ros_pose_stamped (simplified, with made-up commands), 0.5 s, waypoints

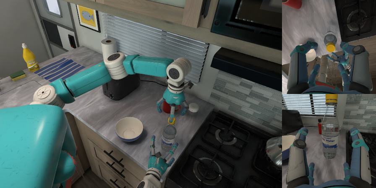R 511 134 91, 47 88 -11, 59 -41 -69, 126, tips 0 -73 123, 72 0 123, 0 72 123, -72 0 123. L 545 202 259, 0 0 -100, 96 -27 -1, 78, tips 0 45 123, 46 0 123, 0 -46 123, -46 0 123. Camera 348 -320 819, 9 76 -65, 99 -11 1
right_pose: {position: {x: 0.5113, y: 0.1341, z: 0.0910}, orientation: {x: -0.737, y: -0.113, z: -0.401, w: 0.533}}
right_gripper: {position: 0.1261}
right_thumb: {thumb_x: 0.0000, thumb_y: -0.0726, thumb_z: 0.1232}
right_index: {index_x: 0.0724, index_y: 0.0000, index_z: 0.1233}
right_middle: {middle_x: 0.0000, middle_y: 0.0724, middle_z: 0.1233}
right_ring: {ring_x: -0.0724, ring_y: 0.0000, ring_z: 0.1233}
left_pose: {position: {x: 0.5448, y: 0.2024, z: 0.2594}, orientation: {x: -0.797, y: -0.604, z: 0.001, w: 0.002}}
left_gripper: {position: 0.0775}
left_thumb: {thumb_x: 0.0000, thumb_y: 0.0454, thumb_z: 0.1232}
left_index: {index_x: 0.0456, index_y: 0.0000, index_z: 0.1231}
left_middle: {middle_x: 0.0000, middle_y: -0.0455, middle_z: 0.1233}
left_ring: {ring_x: -0.0455, ring_y: 0.0000, ring_z: 0.1234}

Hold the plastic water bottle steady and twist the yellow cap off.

right_pose: {position: {x: 0.5371, y: 0.1757, z: 0.0853}, orientation: {x: -0.737, y: -0.114, z: -0.401, w: 0.533}}
right_gripper: {position: 0.1067}
right_thumb: {thumb_x: 0.0000, thumb_y: -0.0593, thumb_z: 0.1229}
right_index: {index_x: 0.0590, index_y: 0.0000, index_z: 0.1230}
right_middle: {middle_x: 0.0000, middle_y: 0.0590, middle_z: 0.1230}
right_ring: {ring_x: -0.0590, ring_y: 0.0000, ring_z: 0.1230}
left_pose: {position: {x: 0.5521, y: 0.1999, z: 0.2306}, orientation: {x: -0.843, y: -0.538, z: 0.002, w: 0.003}}
left_gripper: {position: 0.0587}
left_thumb: {thumb_x: 0.0000, thumb_y: 0.0356, thumb_z: 0.1227}
left_index: {index_x: 0.0360, index_y: 0.0000, index_z: 0.1230}
left_middle: {middle_x: 0.0000, middle_y: -0.0360, middle_z: 0.1232}
left_ring: {ring_x: -0.0360, ring_y: 0.0000, ring_z: 0.1233}
